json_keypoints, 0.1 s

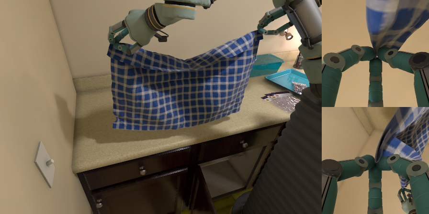R 351 262 490, 53 59 -62, -78 62 -9, 0, tips 0 -9 144, 6 6 143, -4 2 143. L 321 821 491, 60 63 -49, -45 -24 -86, 4, tips 0 11 146, 9 -4 145, -8 -4 145. Camera -286 857 674, 77 -23 -59, -28 -96 1
{"right": {"points": [288.1, 191.7, 563.9, 359.3, 255.9, 490.9, 343.6, 268.2, 489.2], "thumb": [0.0, -9.2, 144.2], "index": [6.0, 5.8, 143.5], "middle": [-4.5, 2.2, 142.5]}, "left": {"points": [248.0, 745.9, 550.6, 315.2, 818.1, 481.1, 326.0, 823.9, 501.8], "thumb": [0.0, 11.4, 145.6], "index": [8.9, -4.0, 145.4], "middle": [-7.9, -4.0, 145.2]}}

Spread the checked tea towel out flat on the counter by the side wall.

{"right": {"points": [288.0, 191.8, 563.9, 363.5, 252.5, 491.5, 339.2, 271.6, 488.8], "thumb": [0.0, 7.6, 133.9], "index": [-13.8, -7.5, 127.4], "middle": [14.5, -8.6, 127.3]}, "left": {"points": [247.9, 745.9, 550.7, 316.0, 818.6, 483.0, 325.0, 823.5, 500.2], "thumb": [0.0, 11.4, 145.3], "index": [6.9, -4.0, 144.5], "middle": [-5.3, -2.8, 144.0]}}
